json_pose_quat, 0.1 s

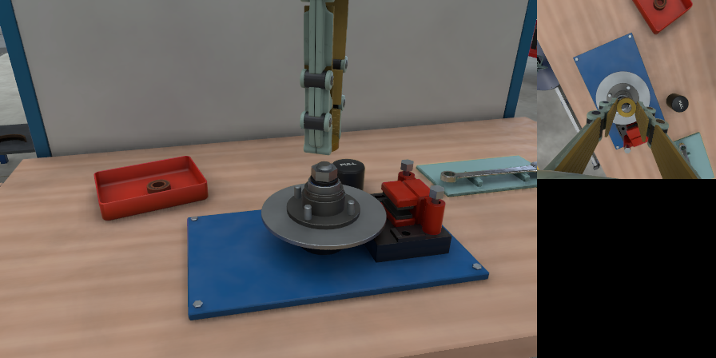R 661 -457 180, 2 0 -100, 87 -50 2, 40. Camera 144 -305 372, 89 -14 -44, -16 -99 -3
{"arm": {"position": [0.661, -0.457, 0.180], "rotation": [0.005, 0.866, 0.500, 0.007], "gripper": 0.040}}

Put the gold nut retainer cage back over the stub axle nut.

{"arm": {"position": [0.651, -0.457, 0.170], "rotation": [0.000, 0.866, 0.500, 0.000], "gripper": 0.037}}
